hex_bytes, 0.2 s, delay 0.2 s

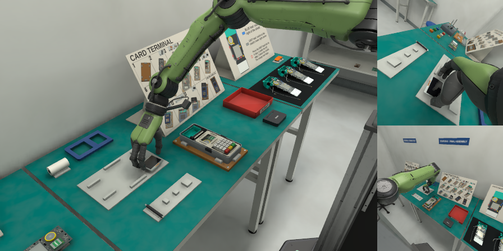R -115 590 677, 0 100 -1, -55 -1 -84, 64, tips 15 7 124, 24 86 125, 6 86 125, -10 41 66. Base. Camera 1443, 0 57 82, 100 0 0

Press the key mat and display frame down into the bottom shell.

7FF80180580080080053F800800800800800800800800800800800800800800800
